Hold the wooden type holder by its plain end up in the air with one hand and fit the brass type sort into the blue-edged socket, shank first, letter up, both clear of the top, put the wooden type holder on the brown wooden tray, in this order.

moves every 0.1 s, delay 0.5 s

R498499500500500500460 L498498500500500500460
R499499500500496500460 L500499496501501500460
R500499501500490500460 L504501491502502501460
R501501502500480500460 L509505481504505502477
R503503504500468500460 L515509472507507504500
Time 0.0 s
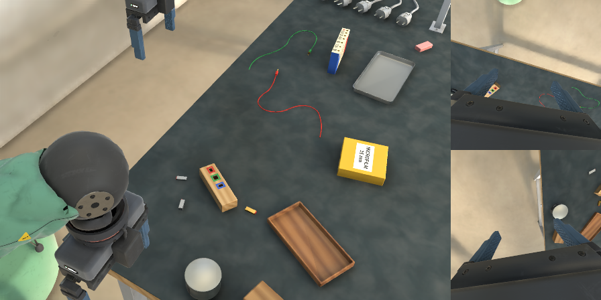C547 R464646325500600500545500589110e345605282 L465648463500600500545500589110e438609585

R504504505501461500470e512506507 L518512465509509505500
R504504506501458500500e511504507 L520513462509510505500
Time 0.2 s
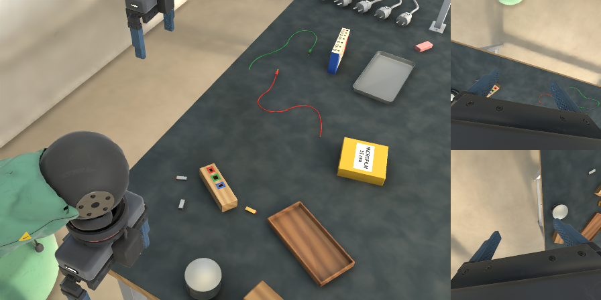C547 R464646325500600500544500590108e345605282 L465648463500600500545500589093e438609585

R503503507500456500500e513505508 L520513461509510505500
R503502507500455500500e513507508 L519513462509510506500e524491438
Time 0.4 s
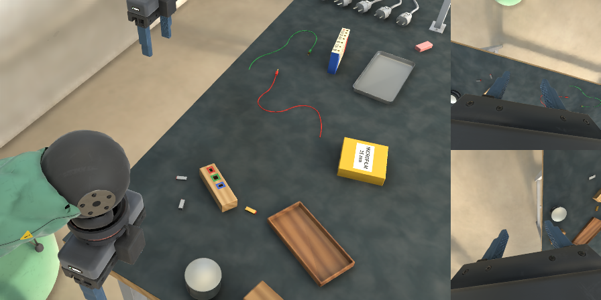C547 R465646325500600500535500594065e346605283 L466649461499600502547499588060e440609583

R503502507501456500500e513507508 L519513463508510506500e520482437
R503503507501457500500e513508508 L519513463508509506500e516479437
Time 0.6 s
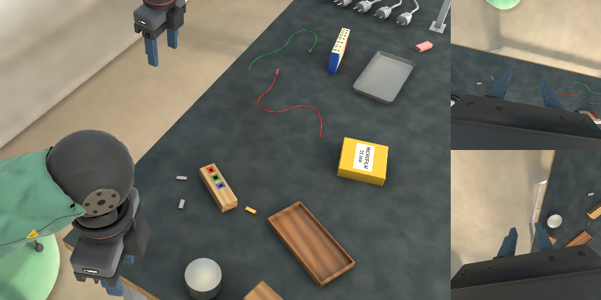C547 R466647326500600500509500600028e347606283 L470651454495600508552495585060e445609575

R504503507500456500500e513508509 L519514462508509507500e514479431
R504503507500456499500e513508509 L520514462508510507500e511481428
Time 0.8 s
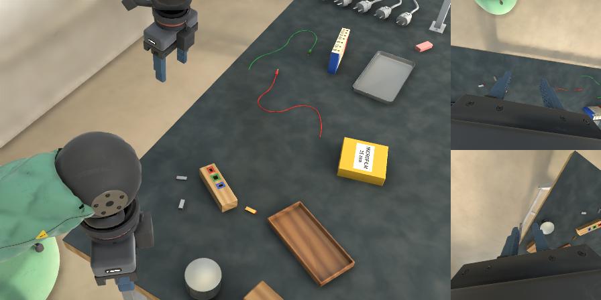C547 R467649328499600501477499597028e348606284 L475655445492598516559492580060e451609563

R504503507501455499500e513508508 L520516463508510508500e507484426
R504503506501455500500e513508509 L520517463507509508500e504488423
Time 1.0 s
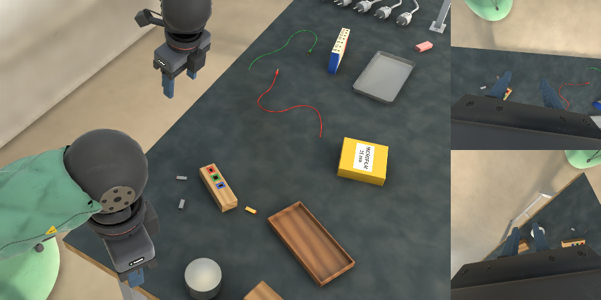C547 R468649329499600500446499584028e350607285 L479658437488597523565490575060e456607551

R504503506501456500500e513508509 L519518465507508508500e501498423
R504503507501456500500e513507509 L519519465507509508500e500515423
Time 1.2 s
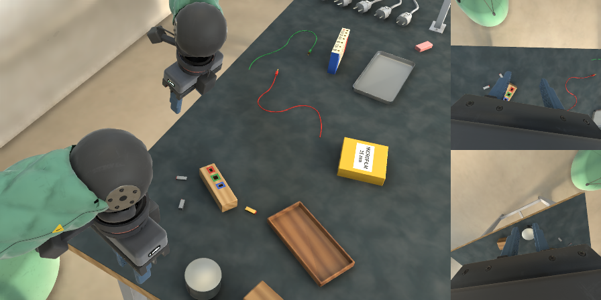C547 R469651331499600501422498563028e351608286 L484661429485594530571489570060e459602539

R504503508501456499500e513508509 L517523468507509508500e498526426
R504503508501455499500e513508509 L515528471506508508500e494525426
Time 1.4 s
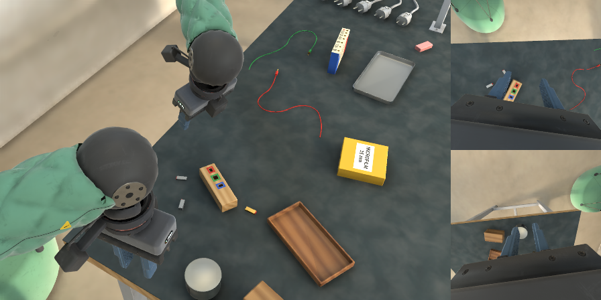C547 R470652332499600501406499533028e352609287 L489665421481591537577490563060e461597525

R503503507501459500500e512508509 L511528480505506507500e492525439
R503501506500463500500e511507509 L506527488503505505500e494529456
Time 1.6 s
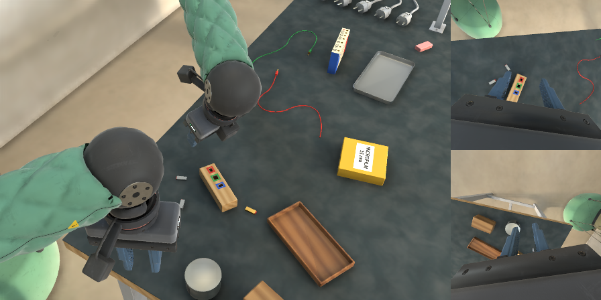C547 R472653334498600501400498500028e354609288 L493669413478587543581492558060e462593510

R502500505500473499500e510506507 L502521497502503502500e496526473
R501499504500482499500 L500514501501501501500e497520480
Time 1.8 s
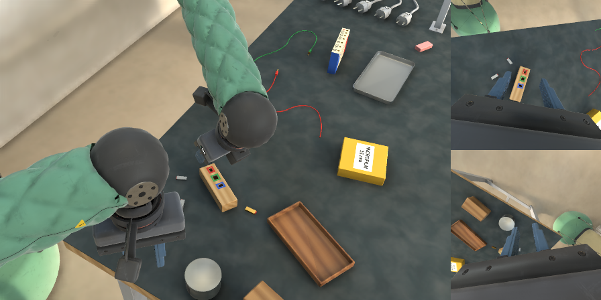C547 R473654335498600501405498467028e355610289 L498674405475583550585494552060e462594496

R500499503500490500500 L499506501e498517486
L499502501e498514489
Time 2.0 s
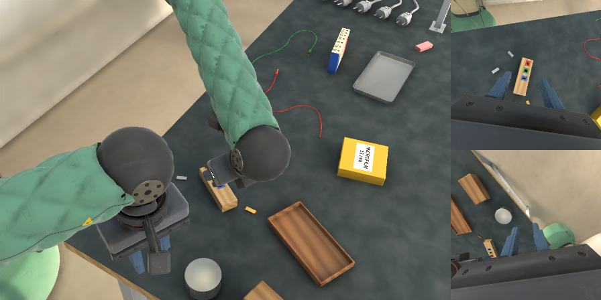C547 R474655336498600502421499438028e356611290 L501680399473579555588498547060e461598482

hold
hold
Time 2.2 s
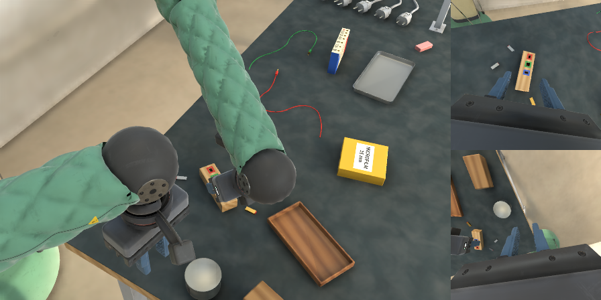C547 R475656337498600501439499421028e358611290 L502686397472577557589500545060e460602474

R499498500
R499498501 L499498501
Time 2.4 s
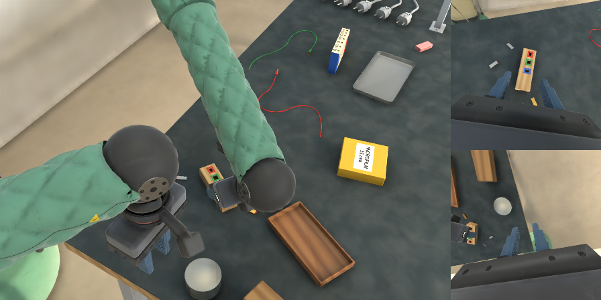C547 R475656338498600501448500415028e358612291 L502689397471576558590500544060e459604472

hold
R499497502 L498497502
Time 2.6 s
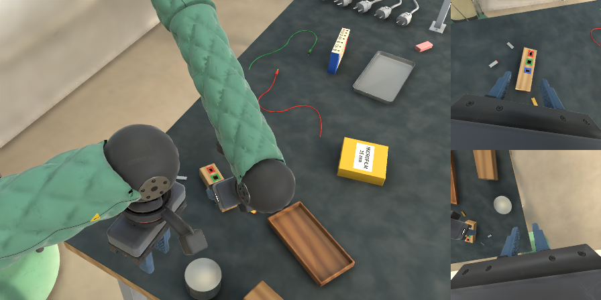C547 R475656338498600501450500414028e358611291 L502689397471576558590500545060e460605472

R498496502
hold
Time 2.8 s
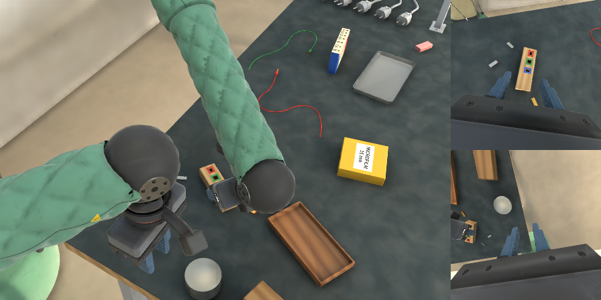C547 R475656338498600501450500414028e358612291 L502689397471576558590500544060e460605472

L499498501
hold
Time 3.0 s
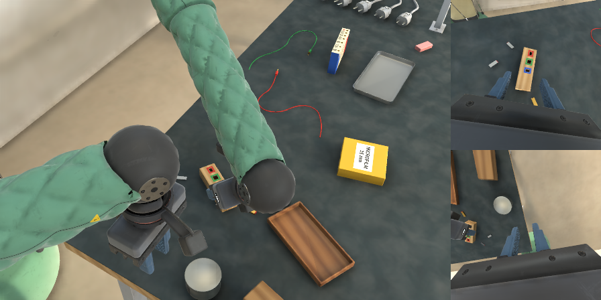C547 R475656338498600501450500414028e358612291 L502689397471576558590500545060e460605472

hold
hold
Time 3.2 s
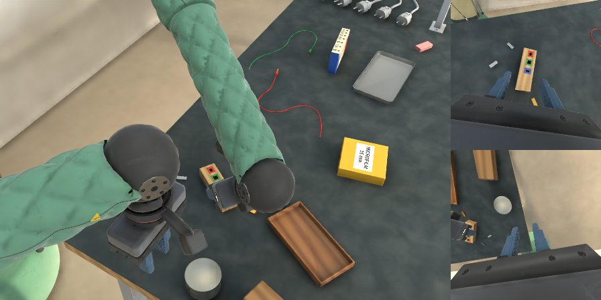C547 R475655338498600501450500414028e358612291 L502689397471576558590500545060e460605472

hold
hold
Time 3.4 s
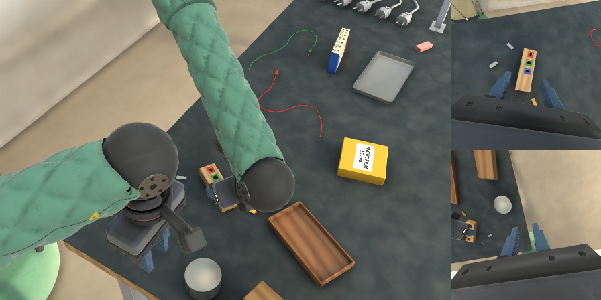C547 R474655338498600501450500414028e358611291 L502689397471576558590500545060e460604473

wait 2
L499507501
L500515501
L500521502
L499521502
L499516502e497518485
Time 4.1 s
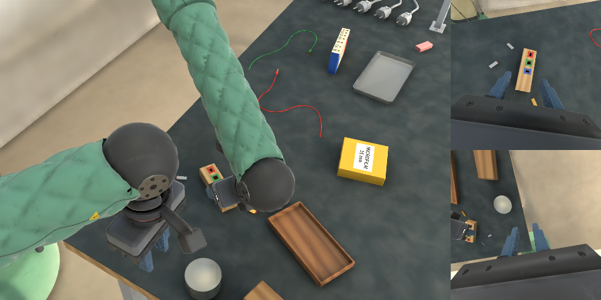C547 R474655338498600501450500414028e358611291 L502689397471576558590500545060e460604473

L499509501
L499503501
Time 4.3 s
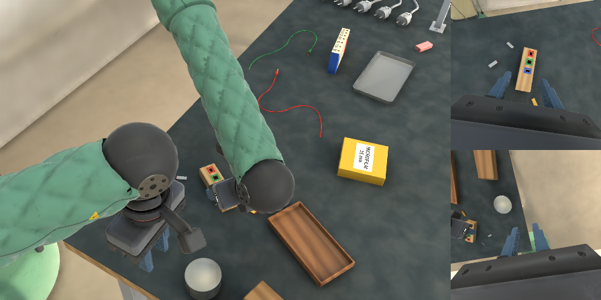C547 R474655338498600501450500414028e358611291 L502691397471576558590500545060e460605473

hold
hold
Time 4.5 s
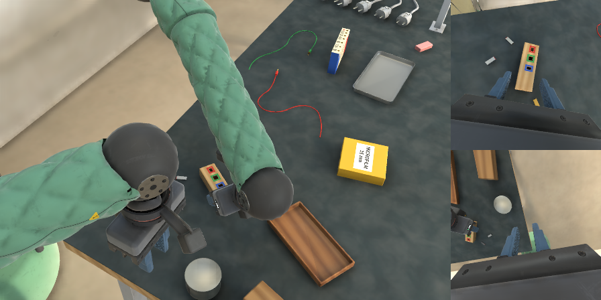C547 R475655338498600501450500414028e358611291 L502696398471576558590500545060e460608472

hold
L499498501500500500460
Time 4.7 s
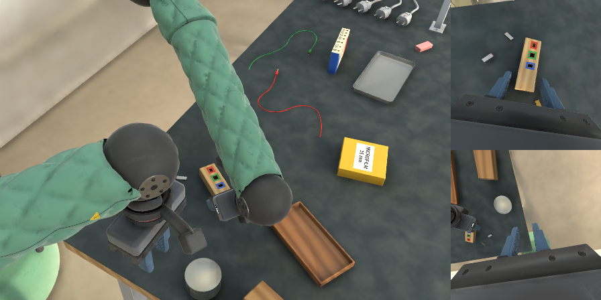C547 R475655338498600501450500414028e358611291 L502699398471576558590500545060e460610471

L499498501500500500460
L499498501500500500460
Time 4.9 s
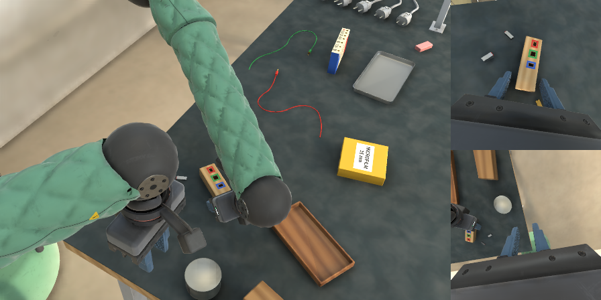C547 R474655338498600501450500414028e358611291 L502700398471576558590500545060e460611471

L499499501500500500460
L499499501499500500464
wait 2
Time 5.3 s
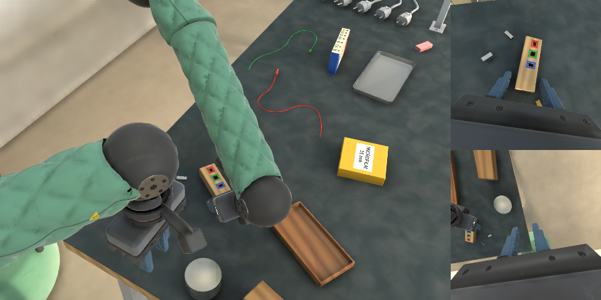C547 R475655338498600501450500414028e358611291 L502700398471576558590500545060e460611471

hold
hold
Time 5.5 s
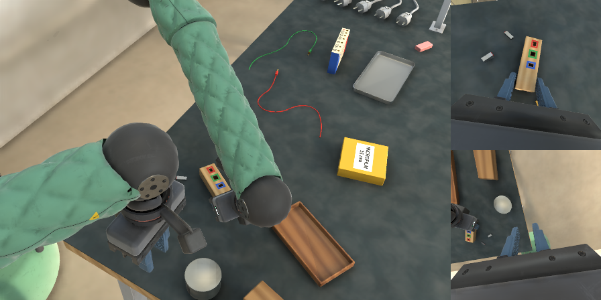C547 R474655338498600501450500414028e358611291 L502700398471576558590500545036e460611471

hold
R505501508 L500490501
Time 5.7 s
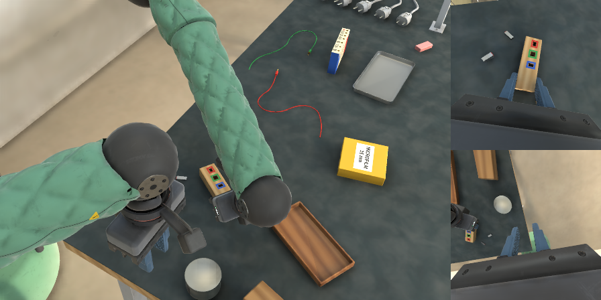C547 R474655338498600501450500414028e358611291 L502700398471576558590500545036e460611471

R512505516 L501480503
R522510529 L505466513
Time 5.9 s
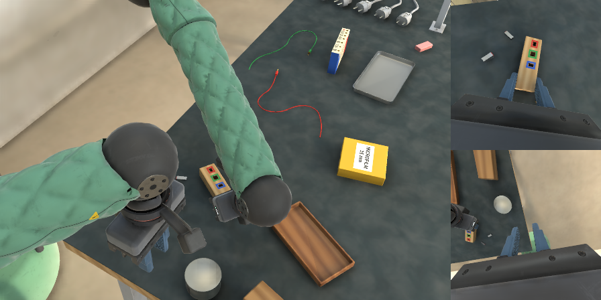C547 R474655338498600501450500414028e358611291 L502700398471576558590500545036e460611471

R530514538e538510535 L511458526e502484511
R536517546500499500500e544511543 L518460539e503483518
R537518547e544513547 L523470549e504490523
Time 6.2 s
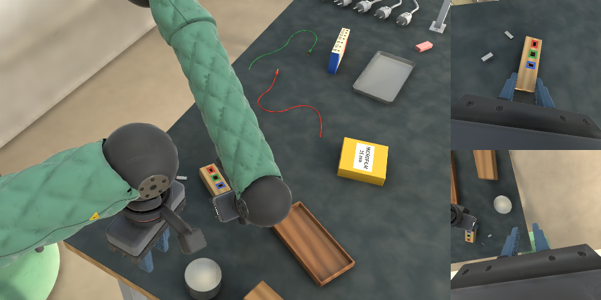C547 R474655338498600501450500414028e358611291 L502700398471576558590500545036e460611471

R537521547e543515551 L526479554e504497527
R537523546e541516554 L527483555501500500500e503500526
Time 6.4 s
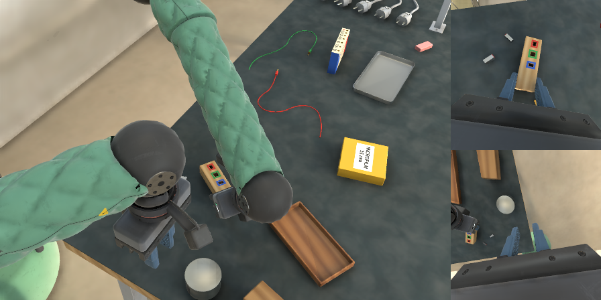C547 R477657341498600501450500414028e361612293 L502696398471577557590500544036e460609472

R537524545e539516557 L526486555e502501524
R535525543500499499500e537518560 L526487554e501502523
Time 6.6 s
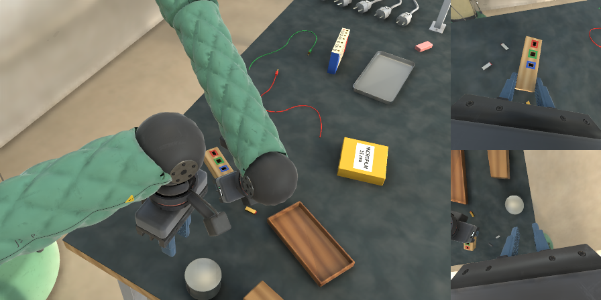C547 R484660349497600501450500414028e368613299 L505688403472577557590500544036e461603478

R533529541e534520561 L526488555e502505521
R528532535 L524490551e501506517
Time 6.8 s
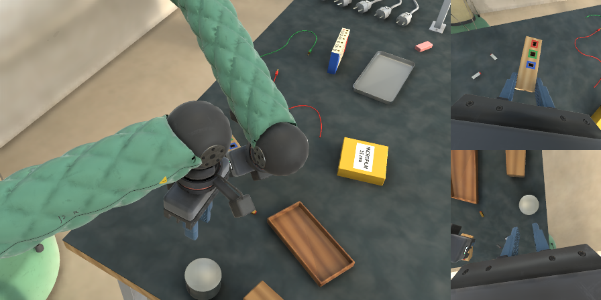C547 R492664359497600501450500413028e376615308 L510681413471577557590500544036e461598486

R519533524 L520492543e501506510
R510531513 L516493533
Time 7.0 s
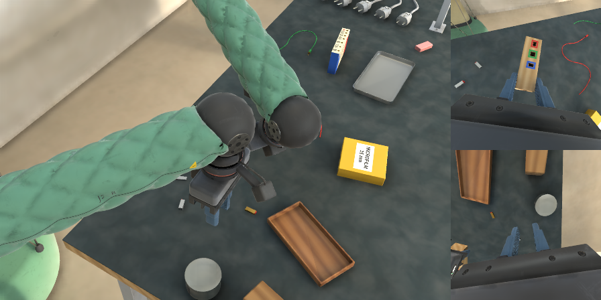C547 R500669368497600501450500413028e384617318 L516678425471577557590500544036e462596494

R504524504 L511495523
R500515501 L505496513
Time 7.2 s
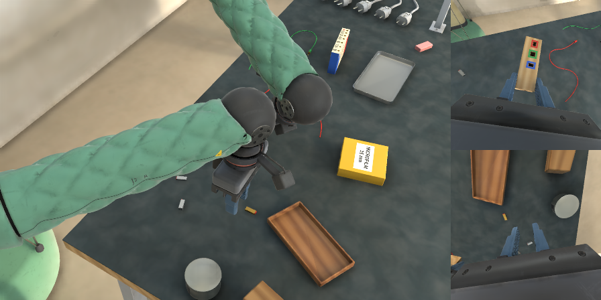C547 R508675378497600501451500413028e392620329 L522676437471577557590500544036e462595503

L501497507
R498500500
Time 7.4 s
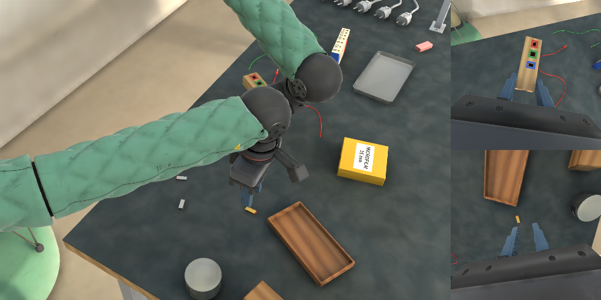C547 R515682386497600501451500413028e397623340 L528674449471577557590500545036e462594510

L499498500
hold
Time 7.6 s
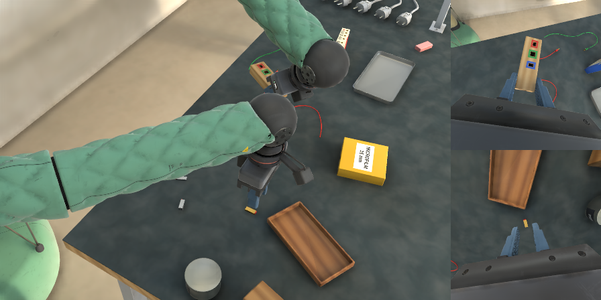C547 R518690390497600501451500413028e399627345 L532673457471577557590500544036e462593513

hold
R499498500 L498498500
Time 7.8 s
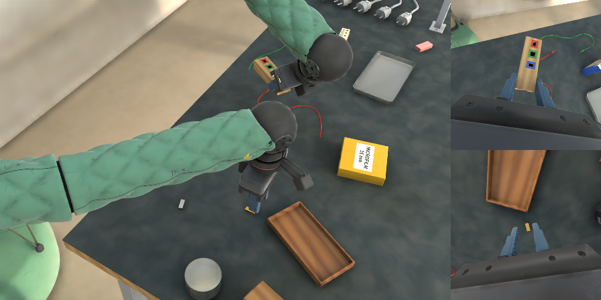C547 R519694390497600501451500413028e399629346 L533673460471577558590500544036e462593515

hold
R498498500
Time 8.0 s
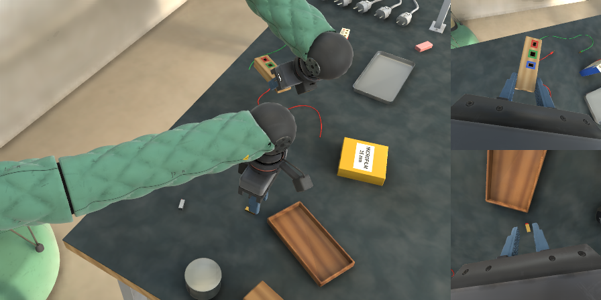C547 R519694390498600501451500413028e400629346 L534672460471577558590500544036e462593516

hold
R498498499
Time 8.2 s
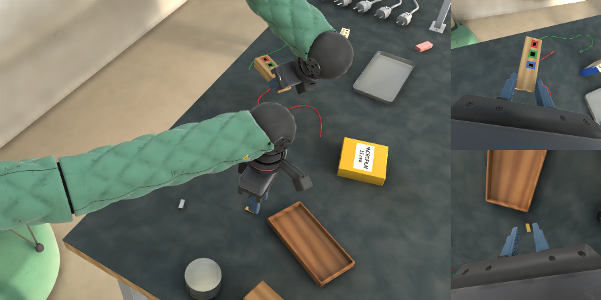C547 R519694390498600501451500413028e400630346 L534673461471577558590500544036e462593516

L499498499
hold
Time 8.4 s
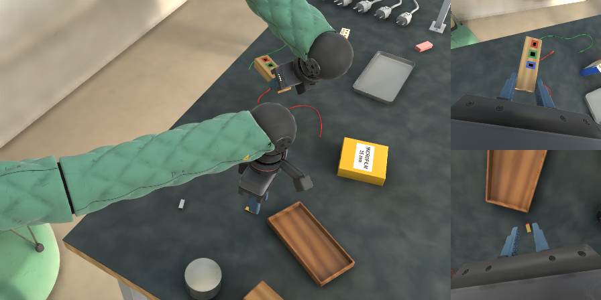C547 R519694390498600501451500413028e400630347 L534673461471576558590500544036e462593516

hold
hold
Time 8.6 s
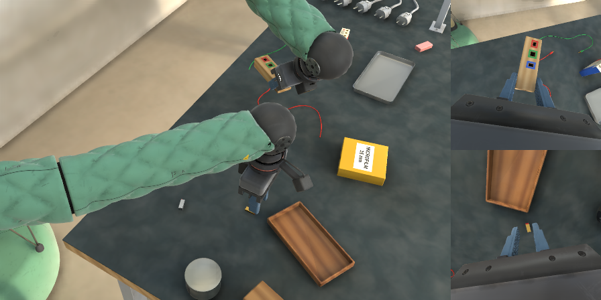C547 R519694390498600501451500413028e400629347 L534673461471577558590500544036e462593516

hold
L498497500
L497497499
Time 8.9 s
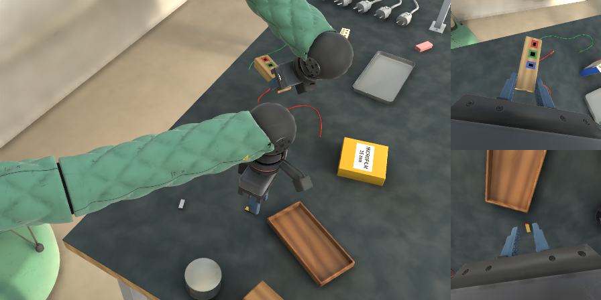C547 R519694390498600501451500413028e399630346 L534673460471577558590500544036e462594516

hold
hold
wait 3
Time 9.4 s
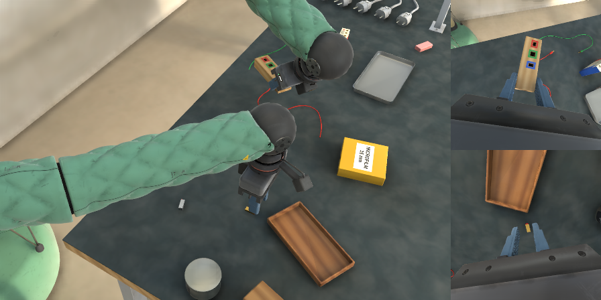C547 R519694390498600501451500413028e399629346 L534672460471577558590500544036e462594516

hold
R497504499
R496510499
R497514499
R498514500
R498510500
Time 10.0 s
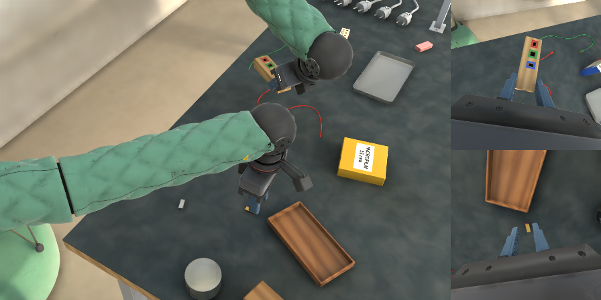C547 R519694390498600501451500413028e399629346 L533672460471577558590500544036e462593516

R498505500
R498501499
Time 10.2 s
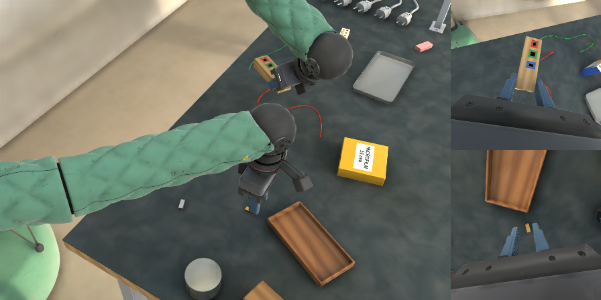C547 R518695390498600501451500413028e399630346 L533672460471577558590500544036e462593516

hold
hold
